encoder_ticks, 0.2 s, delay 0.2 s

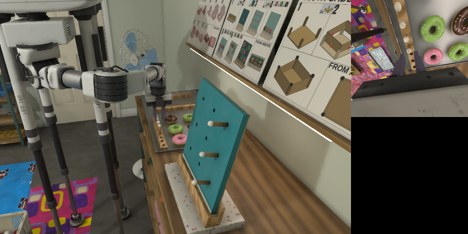R joints -39 93 -98 119 -91 82 -24, 178 420 905, 0 -1 -100, -4 100 -1, 24. Torso joints 687. Base. Camera 1241 321 1430, -89 14 -44, 17 98 -2
1599,3104,934,3398,1014,2979,1772,24,687,0,0,2048

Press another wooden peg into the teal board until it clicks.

1594,3100,927,3399,1004,2974,1777,24,687,0,0,2048
